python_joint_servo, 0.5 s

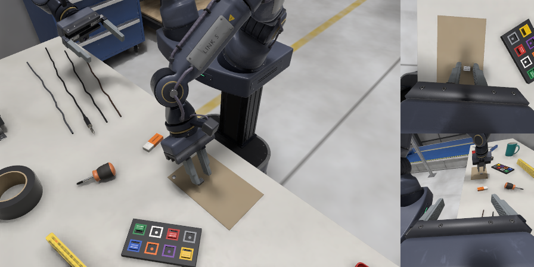R joints 2 34 -1 98 52 72 57, 456 -38 1036, -13 93 -36, 99 11 -6, 110. L joints 12 38 5 92 -58 59 115, 507 381 897, 1 41 -91, 100 -3 0, 27. Torso joints 507. Camera 816 683 1486, -49 -48 -72, -70 72 0
right.servo_j([0.031, 0.600, -0.025, 1.704, 0.905, 1.259, 0.991])
right.gripper.move(0.110)
left.servo_j([0.211, 0.655, 0.083, 1.601, -1.007, 1.022, 2.004])
left.gripper.move(0.027)
torso.move(0.507)

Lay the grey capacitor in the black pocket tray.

left.servo_j([0.213, 0.683, 0.067, 1.610, -1.030, 0.985, 2.030])
